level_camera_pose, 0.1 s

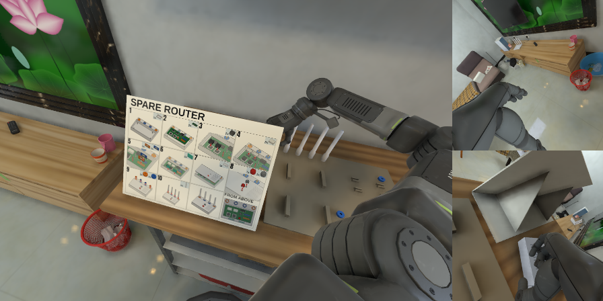R 199 440 470, -2 100 5, -96 -1 -27, 27, tips 16 16 109, 17 73 107, 6 44 74, -10 40 66, -22 39 60. L -482 201 -155, 0 100 0, 76 0 -65, 96, tips 15 12 123, 21 -106 124, 4 -106 125, -13 -107 122, -28 -104 102. Base. Head -39 40. Camera 528, 5 71 71, 100 -7 0
R550610367498600505404499473027t500500500i500500500m500500500r500500500l500500500 L380550211500600500576500435096t500500500i500500500m500500500r500500500l500500500 B500500500 E500500

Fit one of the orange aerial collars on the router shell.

R563611359497600506406499467023t499503499i500496500m500500499 L379550211
